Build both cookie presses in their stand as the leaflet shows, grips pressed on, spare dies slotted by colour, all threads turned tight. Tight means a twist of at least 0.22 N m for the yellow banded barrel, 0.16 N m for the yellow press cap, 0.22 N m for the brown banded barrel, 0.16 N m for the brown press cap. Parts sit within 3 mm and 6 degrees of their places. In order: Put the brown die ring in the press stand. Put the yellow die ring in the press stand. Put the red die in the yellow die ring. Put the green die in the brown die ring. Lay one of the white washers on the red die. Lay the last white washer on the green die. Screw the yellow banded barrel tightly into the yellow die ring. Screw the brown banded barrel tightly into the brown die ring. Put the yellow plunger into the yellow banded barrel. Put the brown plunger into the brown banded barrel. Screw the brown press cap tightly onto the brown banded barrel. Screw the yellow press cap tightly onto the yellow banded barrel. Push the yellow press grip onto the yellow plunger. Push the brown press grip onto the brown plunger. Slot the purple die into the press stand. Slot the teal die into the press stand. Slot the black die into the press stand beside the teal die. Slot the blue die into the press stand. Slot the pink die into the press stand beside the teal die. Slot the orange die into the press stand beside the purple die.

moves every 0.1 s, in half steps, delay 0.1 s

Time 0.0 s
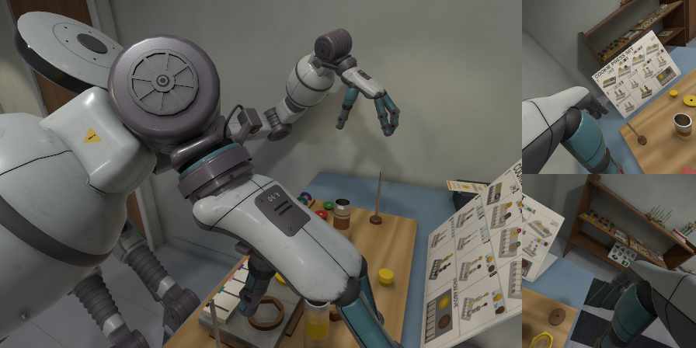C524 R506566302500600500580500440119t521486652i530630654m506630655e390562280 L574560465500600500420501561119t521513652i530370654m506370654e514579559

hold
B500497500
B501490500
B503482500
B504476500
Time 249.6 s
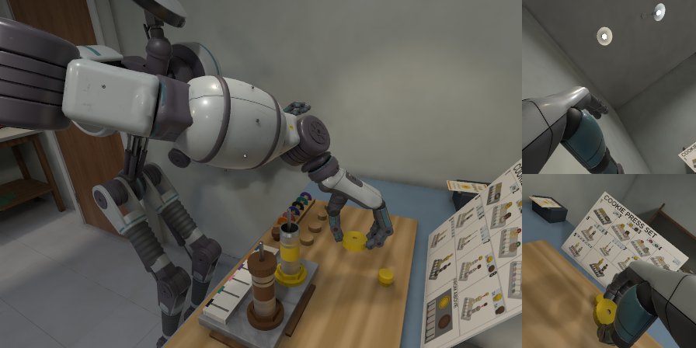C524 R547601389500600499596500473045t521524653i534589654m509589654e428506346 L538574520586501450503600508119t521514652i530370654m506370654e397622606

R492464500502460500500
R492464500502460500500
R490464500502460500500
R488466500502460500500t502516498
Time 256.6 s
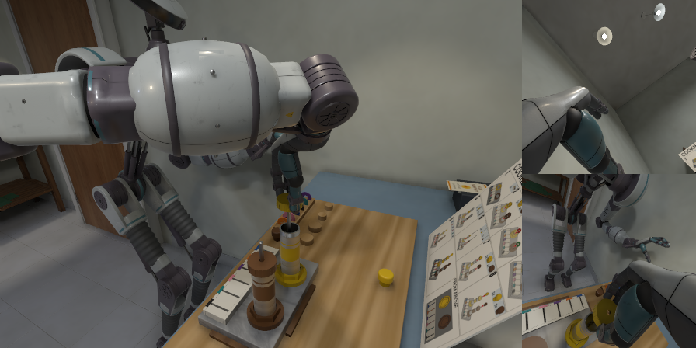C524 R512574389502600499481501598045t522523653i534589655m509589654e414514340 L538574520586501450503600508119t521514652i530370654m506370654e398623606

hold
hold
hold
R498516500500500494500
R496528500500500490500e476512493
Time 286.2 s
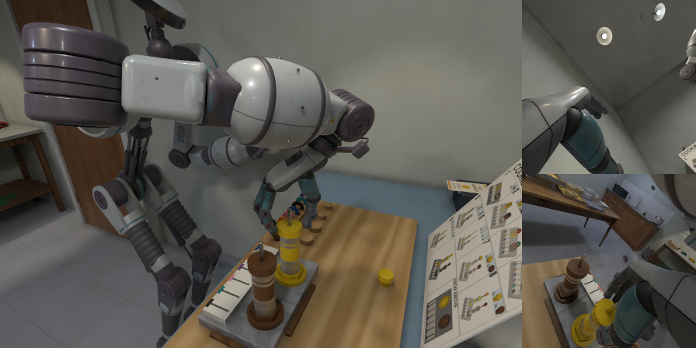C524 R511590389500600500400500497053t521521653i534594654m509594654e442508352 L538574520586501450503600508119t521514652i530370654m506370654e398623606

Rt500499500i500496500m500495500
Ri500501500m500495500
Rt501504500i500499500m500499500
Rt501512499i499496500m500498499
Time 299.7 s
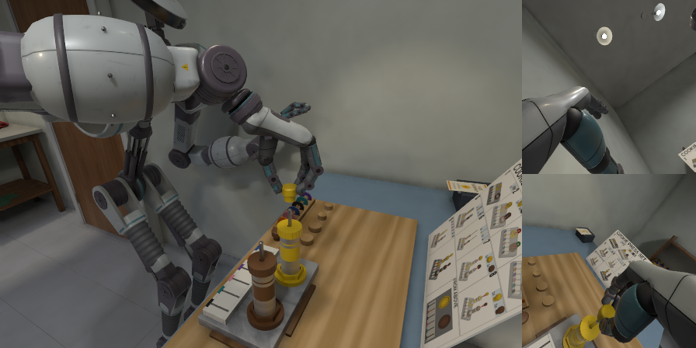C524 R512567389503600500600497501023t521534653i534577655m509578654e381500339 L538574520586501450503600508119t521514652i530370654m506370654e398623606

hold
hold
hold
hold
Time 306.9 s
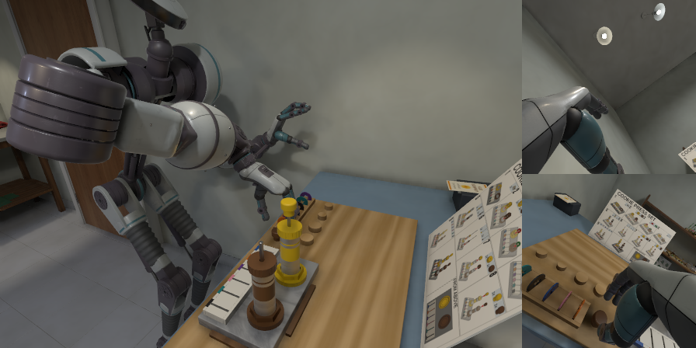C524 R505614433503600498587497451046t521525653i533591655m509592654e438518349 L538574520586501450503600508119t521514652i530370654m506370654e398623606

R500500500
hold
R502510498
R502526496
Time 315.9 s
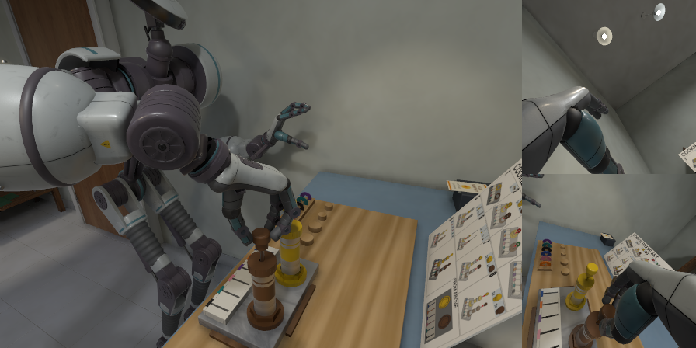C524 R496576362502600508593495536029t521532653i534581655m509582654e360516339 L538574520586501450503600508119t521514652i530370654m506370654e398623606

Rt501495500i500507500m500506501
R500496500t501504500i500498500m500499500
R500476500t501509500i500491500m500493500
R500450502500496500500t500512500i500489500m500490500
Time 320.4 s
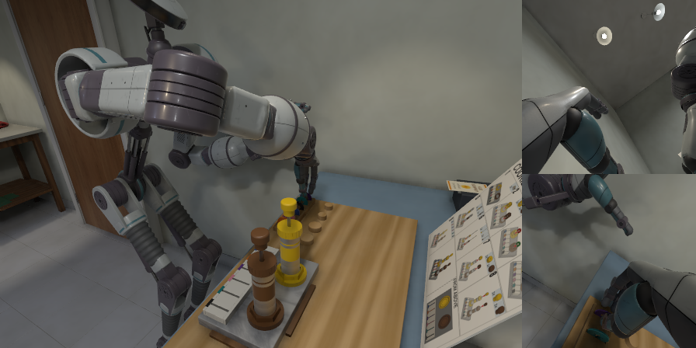C524 R534620483500600500549500587012t521542653i534574654m509574654e471518372 L538574520586501450503600508119t521514652i530370654m506370654e398623606

R500502500t500504500i500495500m500495500
Rt500504500i500495500m500495500
Rt500504500i500495500m500495500
Rt500504499i499499499m500499499
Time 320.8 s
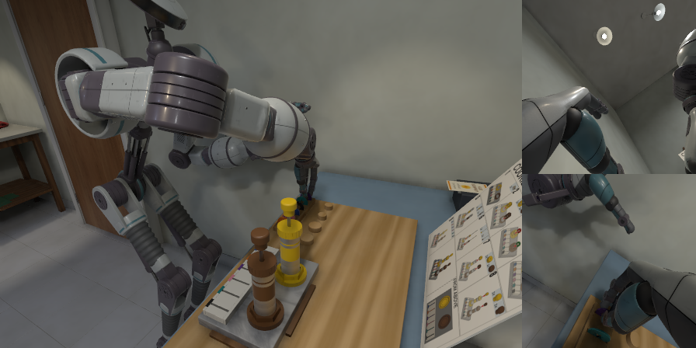C524 R534621483500600500549500587001t522547653i534568655m509568655e471519372 L538574520586501450503600508119t521514652i530370654m506370654e398623606

Rt501513495i498496498m500496497
Rt502521491i497492496m499492495
R500490500t503522491i498490496m499490495
R500466500i498489496m499489495
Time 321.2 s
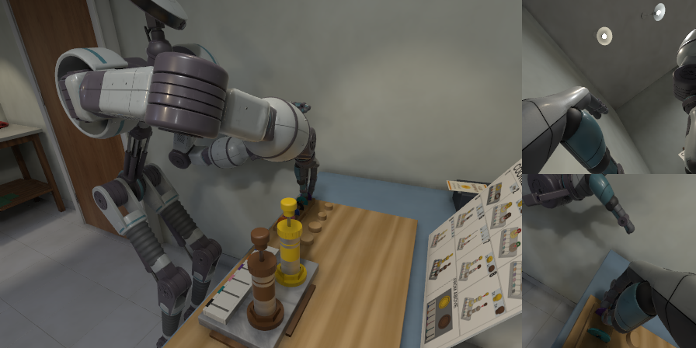C524 R534621483500600500549500587000t522549653i533568654m509567654e471519372 L538574520586501450503600508119t521514652i530370654m506370654e398623606

R496442492e483462487
R485426473t502521492e463454470
R474432449e442460452
R459458422502498500500e422478439
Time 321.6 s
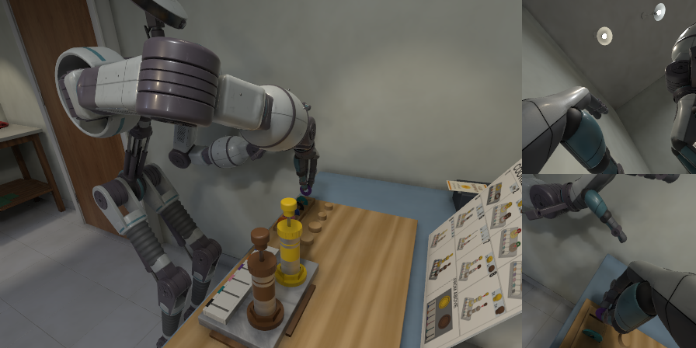C524 R534610481501600500549500587000t522549652i533567654m509567654e467512369 L538574520586501450503600508119t521514652i530370654m506370654e398623606

R452480404 Le500498498
R450494398
R446506400e397520432
R450496400e396510442
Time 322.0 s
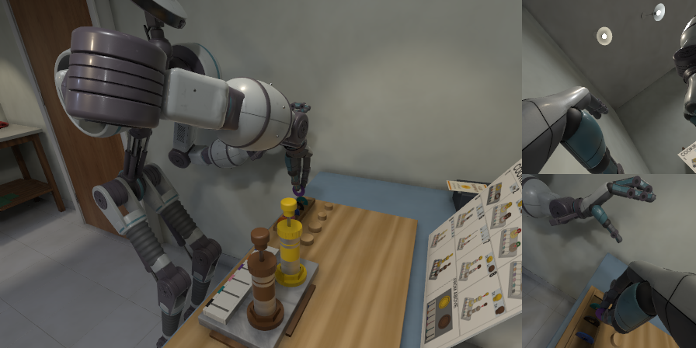C524 R524605464501600501548498587000t522549653i533567654m509567654e449511355 L538574520586502450503600508119t521514652i530370654m506370654e398623606

R448500400502500502500e394512448
R448502400e390522451
R450498398e388518457
R450498398500500500500e387516465
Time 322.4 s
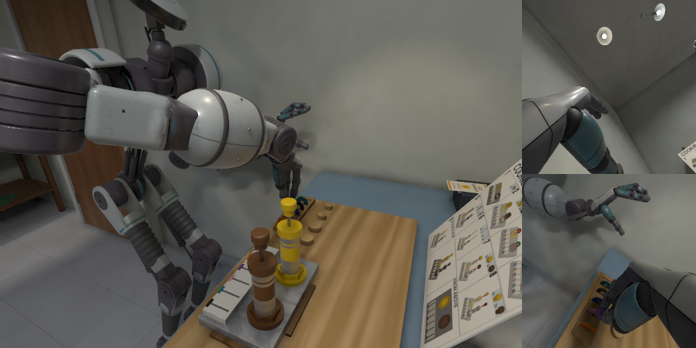C524 R514605443501600502548497587000t522549653i533567654m509567654e427514344 L538574520586501449503600508119t521514652i530370654m506370654e398623606

R448504400e385520469
R448500400500500500500e389520477
R448500400e393520484
R450498400e398518490
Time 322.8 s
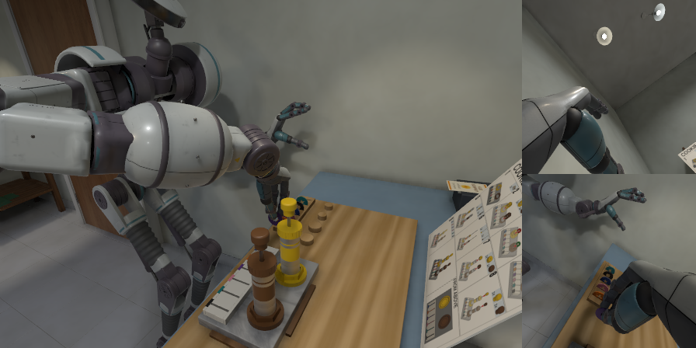C524 R503604423502600503548497587000t522549653i533567654m509567654e403518338 L538574520586501449503600508119t521514652i530370654m506370654e397622606

R450498400502500502500e400512494
R450500400e406510498
R452504404e418514503
R459506414500500500500e428510503
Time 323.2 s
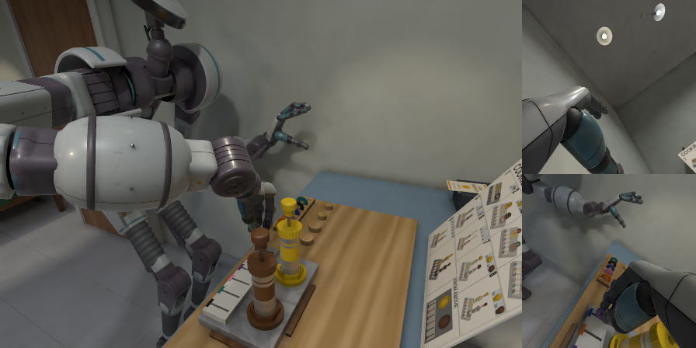C524 R493604402502600504549495587000t522549653i533567654m509567654e382522336 L538574520586501449503600508119t521514652i530370654m506370654e398623606

R470516439 Le500502498
R487530475
R504524498
R504524506
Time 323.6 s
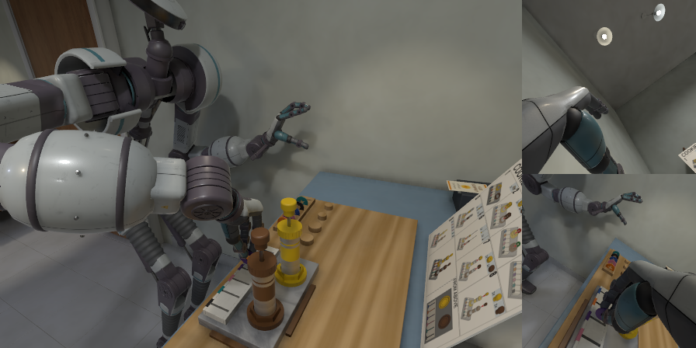C524 R486606390503600505549494587000t522549653i533567654m509567654e372523337 L538573520586501450504600508119t521514652i530370654m506370654e398623606

hold
hold
hold
hold
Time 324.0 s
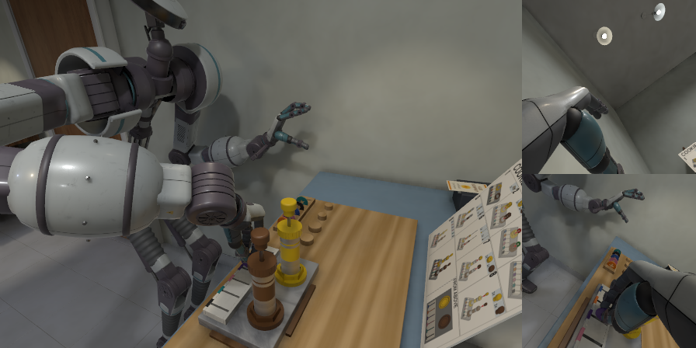C524 R487609390502600504549495587000t522549653i533567654m509567654e374524337 L538574520586501450503600508119t521514652i530370654m506370654e398623606

R502506500
R504510500
R504512502
R502510502
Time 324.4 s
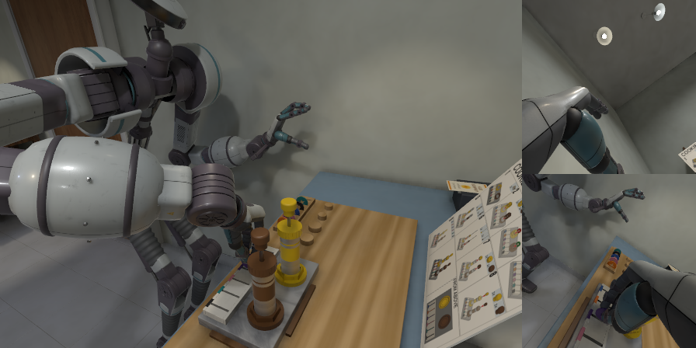C524 R487610390502600504549495587000t522549653i533567654m509567654e374524337 L538574520586501450503600508119t521514652i530370654m506370654e398623606

R502508502
R502506502
R500506502
R498506500
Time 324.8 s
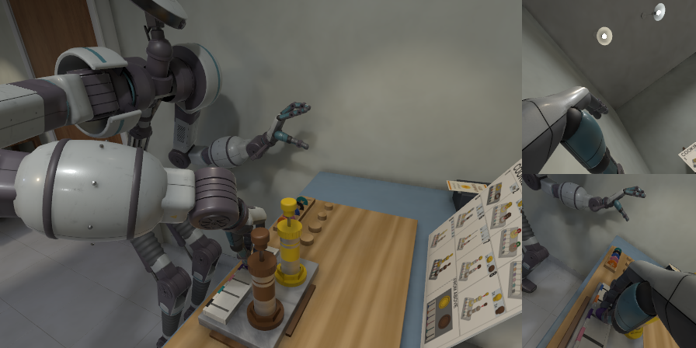C524 R488612391502600504549495587000t522549653i533567654m509567654e375525336 L538574520586501450503600508119t521514652i530370654m506370654e398623606

hold
Rt502521492i498490496m498489494
hold
hold
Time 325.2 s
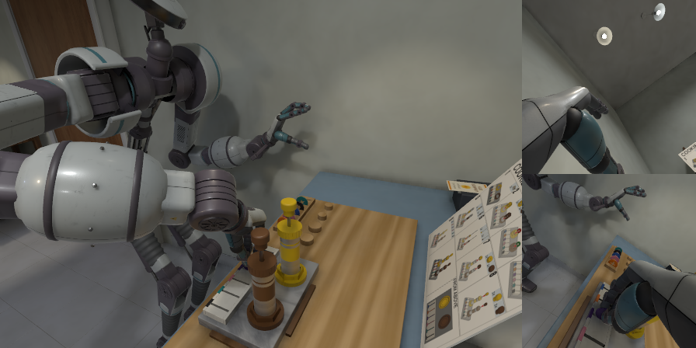C524 R487613391502600504549495587000t522549653i533567654m509567654e375525336 L538574520586501450503600508119t521514652i530370654m506370654e398623606

R500504498502496498500
R500510498502494498500t502516494i499493497m500492496
R500510498502494498500t501505498i500498499m500497499
R500506500t500499500i500501500m500501500
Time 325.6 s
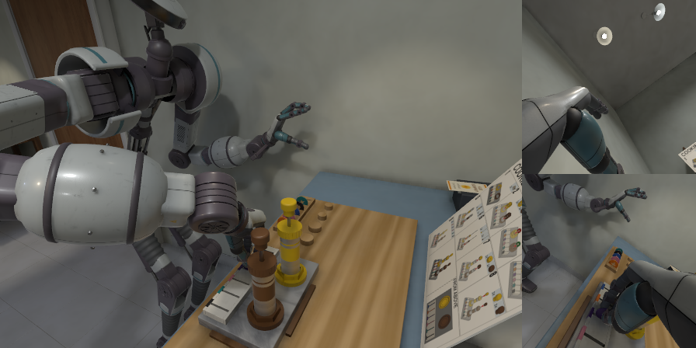C524 R487614391503600505547494588000t521549653i533567654m508567654e375526336 L538574520586501450503600508119t521514652i530370654m506370654e398623606

hold
Ri500501500m500501500
R500500500t500499500i500501500m500501500
Rt500497500i500503500m500503500
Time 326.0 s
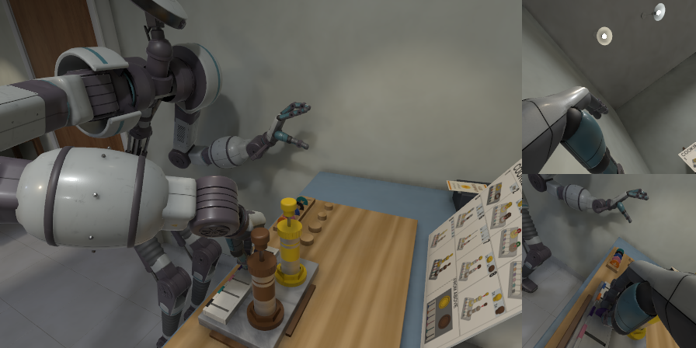C524 R487615391503600505545494589001t521547653i534569655m508568654e375526336 L538574520586501450503600508119t521514652i530370654m506370654e398623606

Rt500495500i499505500m499505500
R500494500t500498500i500502500m500502500
R502472504t500498500i500503500m500503500
R507454516t500498500m501502500
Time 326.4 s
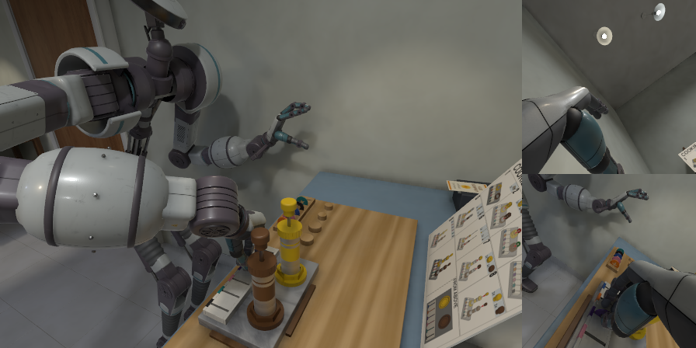C524 R487614391503600505545494589009t521543653i533573654m508572654e375526336 L538574520586501450503600508119t521514652i530370654m506370654e398623606

R524452547498502502500
R539464576e558478496
R550478596e586478499
R554490602498500502500e592480500
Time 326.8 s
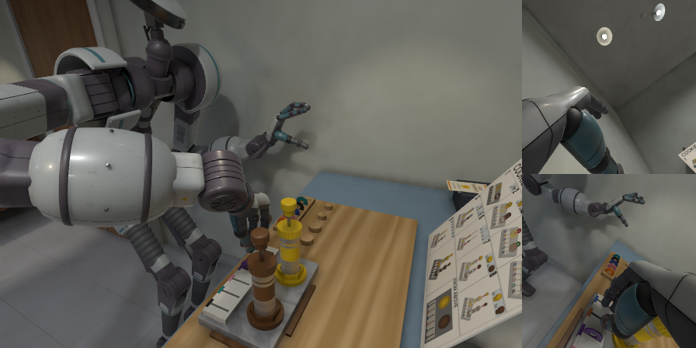C524 R492606399503600505546495589013t521541653i533574654m509574654e381523336 L538574520586501450504600508119t521514652i530370654m506370654e398623606

R554494604e604482506
R552498604498502500500e604484510
R552494604e605478516
R552496606e613474525
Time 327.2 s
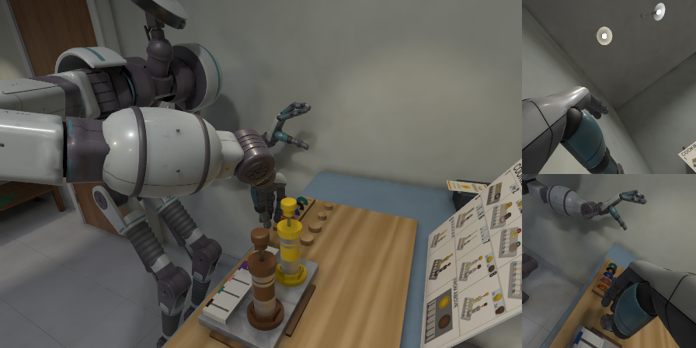C524 R502604420501600503547497588013t521541653i533574654m509574654e402519337 L538574520586501450503600508119t521514652i530370654m506370654e397623606

R554498604500502500500e615474531
R554494604498502500500e617472539
R554494604e614476545
R554496604e614474553
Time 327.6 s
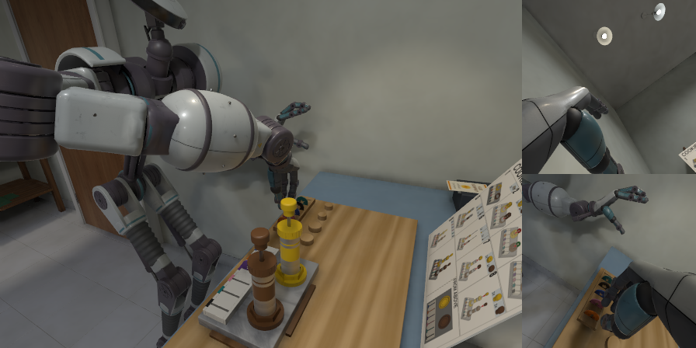C524 R513603441501600502548498588013t521541653i533574654m509574654e425513344 L538574520587501450503600508119t521514652i530370654m506370654e397623606

R554496604498502500500
R552496602
R552500600e599486566
R544512588e586494562
